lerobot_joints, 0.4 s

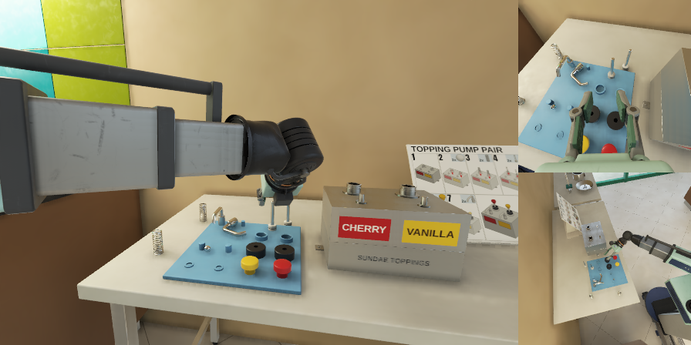R joints -42 87 83 64 52 -67 102, 451 582 932, -22 78 -59, 96 28 2, 40. Torso joints 612. Base. Camera 507 38 1100, -16 97 -19, 99 16 1
{"j1.pos": -42.0, "j2.pos": 86.7, "j3.pos": 82.7, "j4.pos": 64.1, "j5.pos": 51.7, "j6.pos": -67.0, "j7.pos": 102.4, "grip.pos": 41, "t1.pos": 612.4, "forward.pos": 0.0, "left.pos": 0.0, "turn_left.pos": 0.0}

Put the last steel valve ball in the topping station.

{"j1.pos": -46.7, "j2.pos": 82.3, "j3.pos": 57.4, "j4.pos": 39.4, "j5.pos": 53.0, "j6.pos": -73.4, "j7.pos": 93.0, "grip.pos": 41, "t1.pos": 612.4, "forward.pos": -0.1, "left.pos": 0.0, "turn_left.pos": 0.0}
